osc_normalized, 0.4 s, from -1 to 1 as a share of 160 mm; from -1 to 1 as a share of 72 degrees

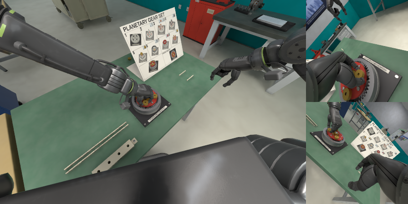R 351 -340 182, 1 0 -100, 82 58 1, 25, tips 12 13 105, 12 66 106, 5 36 62, -9 33 55, -18 33 50. L 378 -41 83, 1 0 -100, -21 98 0, 12, tips 12 -19 104, 14 -51 105, 5 -37 55, -8 -33 49, -18 -33 44. Base. Head -12 57. Camera 121 -16 482, 53 -12 -84, -22 -98 0

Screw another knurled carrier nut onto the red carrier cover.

[0.001, -0.002, -0.001, 0.000, 0.000, 0.000, 0.38, 0.000, 0.000, 0.000, 0.000, 0.000, 0.000, 0.000, 0.000, 0.000, 0.000, 0.000, 0.000, 0.000, 0.000, 0.000, -0.014, 0.003, -0.001, 0.006, 0.000, -0.616, 1.00, 0.007, -0.007, -0.004, -0.004, -0.012, 0.010, 0.000, -0.007, -0.009, 0.001, -0.005, -0.011, -0.001, -0.006, 0.001, 0.000, 0.000, 0.000, 0.000, 0.000]
